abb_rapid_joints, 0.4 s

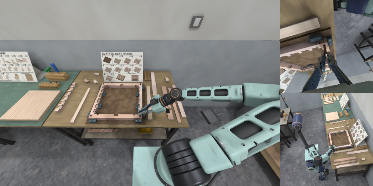R joints 76 62 71 141 -32 26 -73, 327 128 104, 1 71 -71, -100 1 0, 8. Torso joints 355. Base. Head 0 49. Camera -2 135 688, 66 0 -75, 0 -100 0
MoveAbsJ [75.8,62.0,71.5,140.8,-31.5,26.3,-72.7], vmax, fine, tool0;
g_MoveTo 8.4;
Set_torso [354.5];
Set_base [0.0,0.0,0.0];
Set_head [0.0,48.8];

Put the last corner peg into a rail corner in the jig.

MoveAbsJ [74.4,63.1,68.4,140.5,-33.2,24.7,-73.4], vmax, fine, tool0;
g_MoveTo 0.0;
Set_base [0.0,0.2,0.0];
Set_head [-0.1,48.6];
